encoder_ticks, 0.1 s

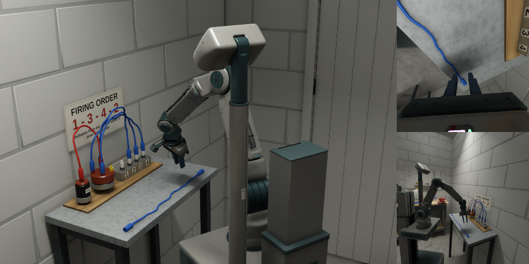R joints 6 18 20 115 -41 44 -57, 540 13 92, 25 -31 -92, 96 19 20, 25. Torso joints 453. Base. Camera -1043 820 850, 82 -47 -33, -50 -87 -2
2118,2254,2278,3360,1581,2552,1399,25,453,0,0,2048

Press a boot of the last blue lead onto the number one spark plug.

2108,2269,2239,3387,1440,2557,1356,25,453,0,0,2048
